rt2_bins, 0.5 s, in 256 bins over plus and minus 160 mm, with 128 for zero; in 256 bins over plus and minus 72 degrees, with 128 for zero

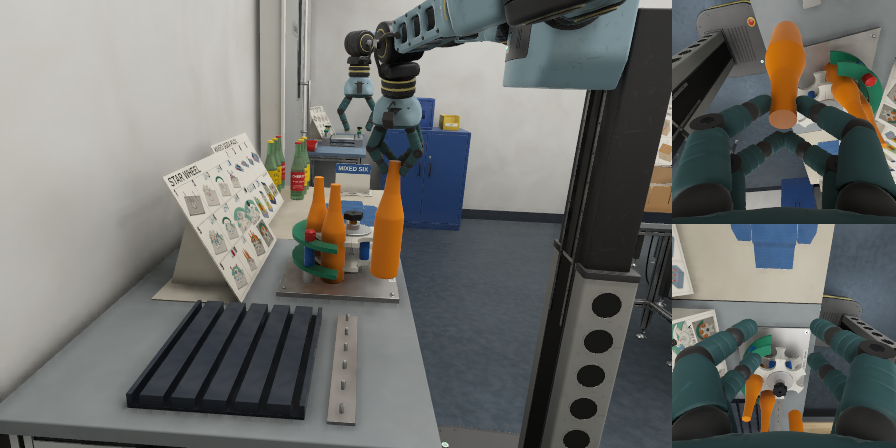R 463 -307 317, -2 -3 -100, -99 -14 2, 45, tips 19 -31 131, 19 31 131, -19 31 131, -19 -31 131. L 340 163 286, -4 -26 -97, 99 -16 0, 17, tips 18 16 130, 19 -17 131, -19 -5 126, -19 5 126. Base. Camera 330 1049 426, 13 -95 -29, -99 -15 4

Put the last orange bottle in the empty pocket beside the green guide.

0 128 128 128 128 128 128 151 128 128 128 128 128 128 128 128 128 128 128 128 136 65 187 127 128 127 249 128 128 128 128 128 128 128 128 128 128 128 128 128 128 128
